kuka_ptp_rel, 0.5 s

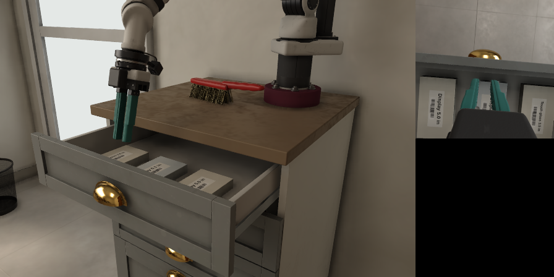R joints 62 61 69 -4 41 -33, 282 -495 153, 18 -18 -97, -71 -70 0, 18. Camera 977 -431 393, -93 16 -34, 17 99 1

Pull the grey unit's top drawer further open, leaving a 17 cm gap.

PTP_REL {A1 0.58, A2 -10.70, A3 6.95, A4 -1.71, A5 4.58, A6 -1.29}
GRIP(79.5)
